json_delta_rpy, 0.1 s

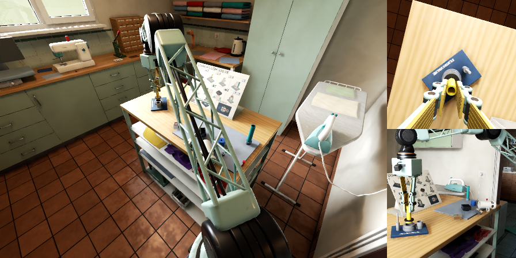R 953 -472 133, -1 0 -100, 13 -99 0, 20. Camera 37 146 642, 52 -57 -64, -74 -67 0

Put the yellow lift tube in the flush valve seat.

{"arm": {"position": {"x": 0.0, "y": -0.1, "z": -4.7}, "grip": 0.00}}
